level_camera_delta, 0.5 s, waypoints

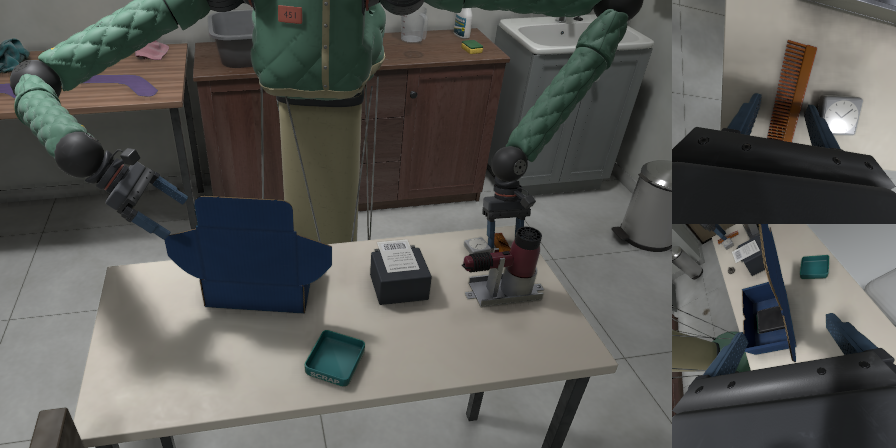R -333 702 978, 77 64 -5, -9 2 -100, 110. L 446 950 1206, 4 95 -30, -99 0 -13, 62. Base. Camera 964, 0 60 80, 100 0 0

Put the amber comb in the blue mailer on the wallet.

R500500500500501499500 L500498500500501499467 B500500500
